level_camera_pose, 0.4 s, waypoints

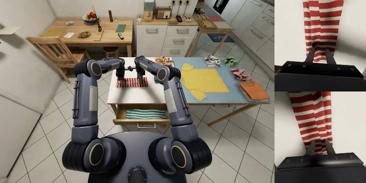R 23 715 612, 0 100 6, 0 -6 100, 35. L -133 715 596, 0 100 6, -1 6 -100, 36. Base. Head 0 56. Camera 1572, 0 83 56, 100 0 0
R506679403500600506500494600035 L467679399500600506499506400036 B500500500 E500500

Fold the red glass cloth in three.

R507679400500600504500496600012 L465679396500600504499504400012
